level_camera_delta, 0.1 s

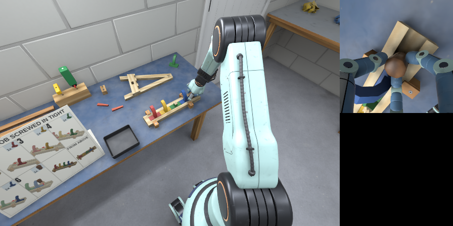R 135 712 643, -17 95 26, 52 31 -80, 31, tips 0 -23 147, 21 12 147, -19 12 147. Base. Camera 760, 0 82 58, 100 0 0

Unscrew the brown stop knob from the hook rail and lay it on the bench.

R500501501501468500484t500508497i487492494m508495496 B500500500
